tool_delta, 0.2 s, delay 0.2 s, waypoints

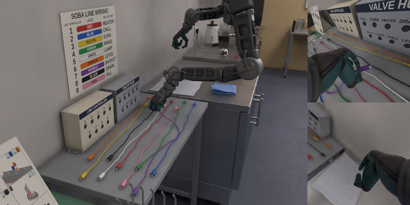R 177 407 1867, 20 98 -5, -95 21 22, 4, tips 17 33 106, 18 61 108, 6 43 74, -10 40 66. L 19 624 1384, -3 96 28, 77 -16 62, 0, tips 17 -37 106, 21 -53 108, 6 -45 63, -10 -43 56. Base. Camera 672, 0 39 92, 100 0 0

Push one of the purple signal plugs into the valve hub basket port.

R501500500499500500501t500500500i499500500m500500500r500500500 L521431497507500456500t502487493i500511493m500501501r500500500 B500500500
